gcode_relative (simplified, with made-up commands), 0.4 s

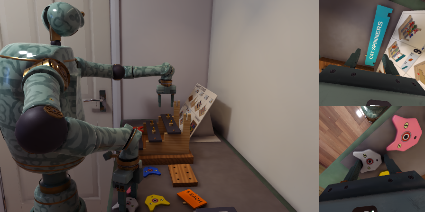R 279 -356 22, 0 0 -100, 56 83 0, 67. L 589 348 152, 0 0 -100, 100 -9 0, 63. Base. Camera 202 -1038 504, 24 94 -24, 97 -24 2

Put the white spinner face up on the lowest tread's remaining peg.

T1 G91 G1 X0.1 Y0.0 Z0.2 A0.0 B0.0 C0.0 S43.4
